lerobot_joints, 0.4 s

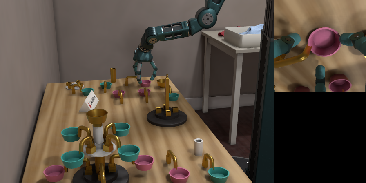R joints -9 17 63 -36 -59 -115, 513 11 42, 0 0 -100, -73 68 0, 72, tips 0 -45 152, 38 22 152, -38 22 153. Torso joints 812. Base. Camera 266 1739 598, 15 -93 -34, -99 -15 -2
{"j1.pos": -8.9, "j2.pos": 17.1, "j3.pos": 63.4, "j4.pos": -36.4, "j5.pos": -58.6, "j6.pos": -115.0, "grip.pos": 48, "thumb_x.pos": 0.0, "thumb_y.pos": -44.5, "thumb_z.pos": 152.3, "index_x.pos": 38.1, "index_y.pos": 22.0, "index_z.pos": 152.3, "middle_x.pos": -37.9, "middle_y.pos": 21.9, "middle_z.pos": 152.5, "t1.pos": 811.7, "forward.pos": 0.0, "left.pos": 0.0, "turn_left.pos": 0.0}

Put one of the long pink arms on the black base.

{"j1.pos": -8.4, "j2.pos": 15.3, "j3.pos": 65.7, "j4.pos": -35.7, "j5.pos": -58.2, "j6.pos": -116.8, "grip.pos": 49, "thumb_x.pos": 0.0, "thumb_y.pos": -44.6, "thumb_z.pos": 152.3, "index_x.pos": 38.1, "index_y.pos": 22.6, "index_z.pos": 152.4, "middle_x.pos": -38.2, "middle_y.pos": 21.9, "middle_z.pos": 152.6, "t1.pos": 811.7, "forward.pos": 0.0, "left.pos": 0.0, "turn_left.pos": 0.0}
